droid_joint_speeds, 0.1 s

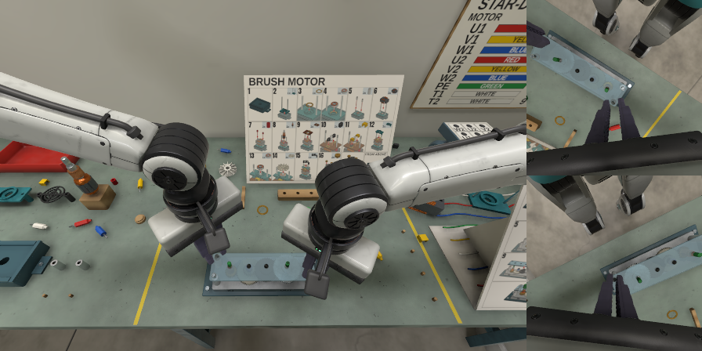R joints 91 32 -103 130 82 -80 -48, 302 -95 73, 0 0 -100, 56 83 0, 7. L joints 110 28 -117 124 95 -66 -49, 336 97 94, 0 0 -100, -65 76 0, 17. Torso joints 382. Base. Head 0 48. Camera 149 0 530, 67 0 -74, 0 -100 0

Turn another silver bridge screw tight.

[-0.09, -0.04, 0.11, -0.03, 0.00, -0.13, 2.25, 1.00, 0.14, -0.04, -0.11, 0.12, 0.03, 0.13, 2.31, 0.86, -0.006, 0.000, 0.000, 0.00, 0.00, 0.00]
